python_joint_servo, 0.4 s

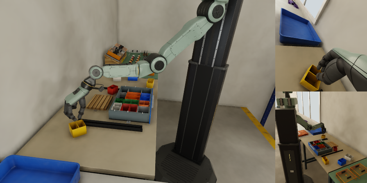R joints 37 41 49 14 -54 -22, 716 -412 107, 3 -1 -100, 94 -33 3, 9, tips 19 42 149, 30 70 150, 8 71 149, -13 48 80. Torso joints 752. Base. Camera 1176 304 653, -74 -52 -43, -59 81 4
arm.servo_j([0.653, 0.719, 0.861, 0.246, -0.941, -0.392])
arm.gripper.move(0.009)
arm.move_thumb(0.019, 0.042, 0.149)
arm.move_index(0.030, 0.070, 0.150)
arm.move_middle(0.008, 0.071, 0.149)
arm.move_ring(-0.013, 0.048, 0.080)
torso.move(0.752)
base.move(0.000, 0.000, 0.000)

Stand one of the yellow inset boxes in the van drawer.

arm.servo_j([0.654, 0.738, 0.759, 0.263, -0.862, -0.420])
